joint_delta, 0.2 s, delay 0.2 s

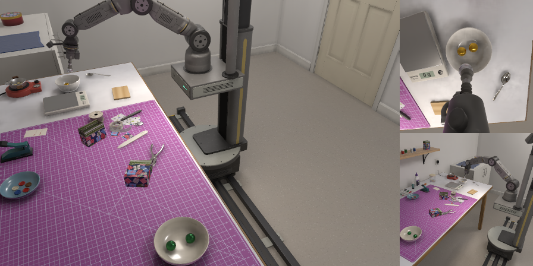R joints 8 47 -5 65 8 53 -15, 703 -112 112, 25 0 -97, 0 -100 0, 0. Torso joints 376. Base. Camera 708 1506 792, -32 -74 -59, -91 41 -1

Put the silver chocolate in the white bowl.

R508556507523505425492500 B500500500
